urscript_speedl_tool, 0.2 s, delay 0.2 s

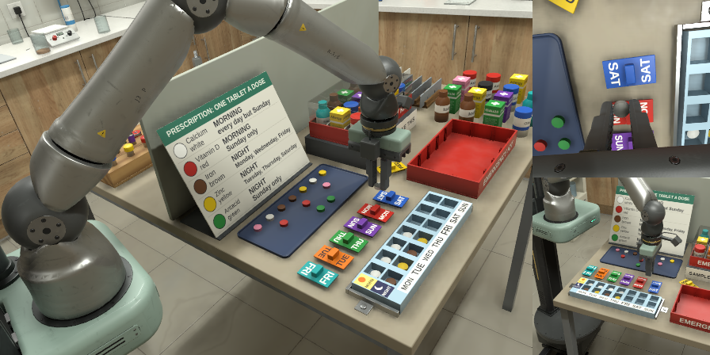R 162 529 778, 0 100 0, 76 1 -65, 17. Camera 1412, -7 53 85, 99 13 0

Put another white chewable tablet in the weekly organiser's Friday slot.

speedl(in_tool([-0.057, 0.173, 0.032, 0.00, 0.00, 0.00]), a=5)
rq_move(220)
